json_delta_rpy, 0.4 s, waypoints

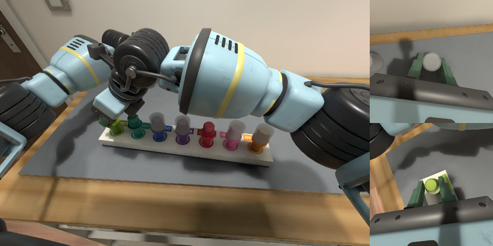R 462 250 101, 7 62 -78, 99 -15 -3, 31. L 799 269 34, 60 -15 -79, -24 -97 0, 34. Base. Head 10 46. Camera 219 14 368, 68 12 -72, 17 -98 0

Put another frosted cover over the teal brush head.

{"right": {"position": {"x": -0.3, "y": -0.2, "z": -1.9}, "rotation": {"roll": -0.1, "pitch": 0.4, "yaw": 0.0}, "grip": 0.36}, "left": {"grip": 0.30}, "base": {"forward": 0.1, "left": 0.1, "turn_left": 0.0}, "head": {"pan": 0.0, "tilt": -0.1}}
